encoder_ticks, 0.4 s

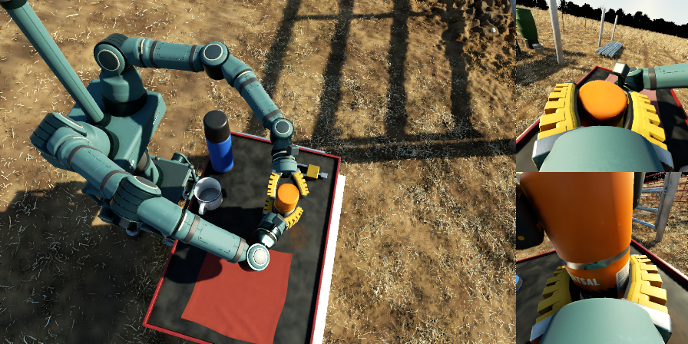R joints 19 68 7 48 58 75 63, 753 -170 80, 26 95 -15, 96 -26 0, 61. L joints 7 80 57 55 8 28 -88, 752 -179 164, 31 -94 -14, -95 -31 0, 61. Torso joints 150. Camera 738 -527 936, -10 46 -88, 97 25 2
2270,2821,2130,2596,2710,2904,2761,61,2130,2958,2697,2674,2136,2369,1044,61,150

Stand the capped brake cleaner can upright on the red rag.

2269,2824,2129,2591,2709,2904,2763,52,2133,2971,2700,2669,2133,2371,1034,51,150
